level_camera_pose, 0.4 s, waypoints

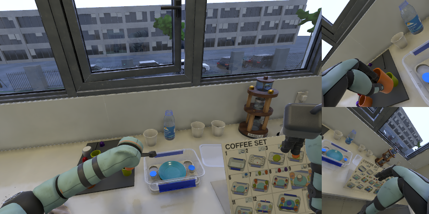R 185 180 151, 1 100 0, 38 0 93, 81, tips 13 -10 103, 18 89 104, 3 90 105. L -152 467 468, -6 99 16, 43 17 -89, 0, tips 13 -33 104, 17 -44 105, 3 -45 105. Base. Camera 1393, -2 43 90, 100 5 0
R546545288501600500538500593081t500500500i500500500m500500500 L462617367494599516543517411000t500500500i500500500m500500500 B500500500

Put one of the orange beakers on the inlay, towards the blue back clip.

R547545288 L485624387488597519561522424000t501487495i500508497m500505498
